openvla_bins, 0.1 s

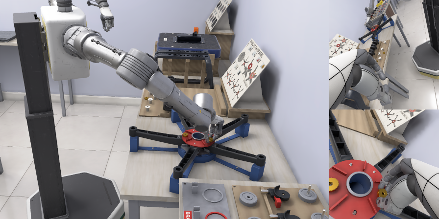R 195 125 1401, -4 89 45, 66 -32 68, 17, tips 16 33 133, 26 66 135, 6 68 135, -11 47 60. L -380 -515 2119, -4 89 46, -54 -40 74, 4, tips 17 -36 122, 19 -66 124, 7 -47 80, -11 -43 71. Base. Camera 1620, 4 -89 -46

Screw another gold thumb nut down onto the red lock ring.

128 128 128 129 130 129 6 128 128 128 128 128 128 128 128 128 128 128 128 128 128 128 128 128 128 9 128 128 128 128 128 128 128 128 128 128 128 128 128 128 128
